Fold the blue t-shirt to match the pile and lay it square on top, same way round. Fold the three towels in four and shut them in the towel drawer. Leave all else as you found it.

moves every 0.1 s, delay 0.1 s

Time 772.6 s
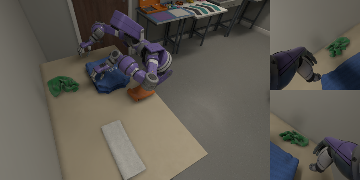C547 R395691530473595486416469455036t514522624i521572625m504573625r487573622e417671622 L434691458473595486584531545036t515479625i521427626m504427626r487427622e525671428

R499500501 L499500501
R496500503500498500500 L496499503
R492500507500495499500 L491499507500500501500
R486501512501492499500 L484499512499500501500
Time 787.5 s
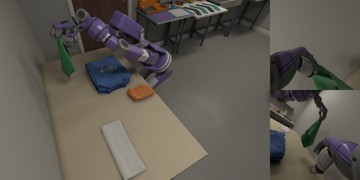C547 R370679545494582443492443418049t515515624i521579625m504579625r487579622e424680635 L380623477456588486584547529000t516458623i521443625m504444624r488446622e479636470

R507494498497499500500 L520467494499500501500
R508493498497499500500 L520469495
R507494499497499501500 L518472496500500501500
R506495499497499501500m500501500 L517474496e512485505
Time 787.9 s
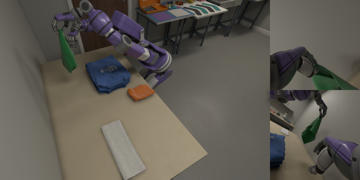C547 R373676543495580440494440420050t515514624i521580625m504579625r488580622e425680636 L388609475455588485583548528000t516458623i521443625m504444624r488446622e483629472

R505496498 L515479496499500501500
R504496498498500500500 L513481496
R504497499498500500500 L510485497
R503497500 L508488499500500501500
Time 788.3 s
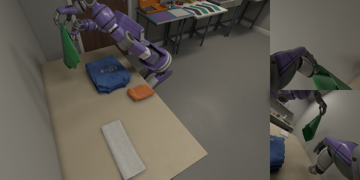C547 R375675543495578438495438422051t515514624i521580625m504580625r488580622e426680637 L393601473453587484583549527000t516458623i521443625m504444624r488446622e487624474

R502498500 L507491499e500499502
R501498499 L505494498e498500502
L502498499
R500500500499499500500
